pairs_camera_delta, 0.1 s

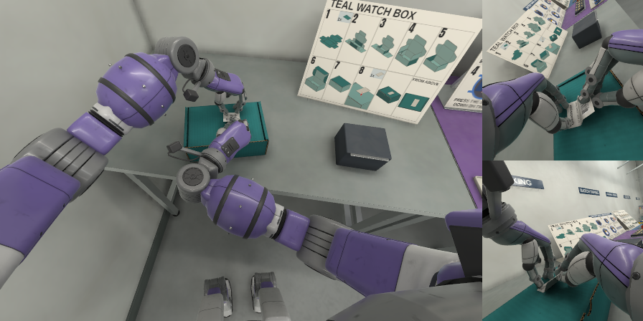R -23 -110 557, -2 -53 85, 86 -45 -26, 0, tips 14 43 124, 21 49 125, 4 47 125, -12 47 122. L -31 -155 598, -1 42 91, -95 29 -14, 18, tips 15 -31 124, 23 -63 125, 6 -63 125, -10 -40 66. Base. Head -6 60. Camera 1389, 0 -50 -87

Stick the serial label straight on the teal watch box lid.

R: position x=+0 y=+0 z=-1 rotation rx=+0.1 ry=+0.0 rz=+0.1 thumb thumb_x=+7 thumb_y=+8 thumb_z=-3 index index_x=-1 index_y=-8 index_z=-3 middle middle_x=+0 middle_y=-2 middle_z=-1 ring ring_x=+0 ring_y=+1 ring_z=+0 | L: position x=+0 y=+0 z=+0 rotation rx=+0.1 ry=+0.1 rz=+0.0 grip=+1 thumb thumb_x=-1 thumb_y=+1 thumb_z=+1 index index_x=+0 index_y=+0 index_z=+0 middle middle_x=+0 middle_y=+0 middle_z=+0 ring ring_x=+0 ring_y=+0 ring_z=+0 | base forward=+0 left=+0 turn_left=+0.0
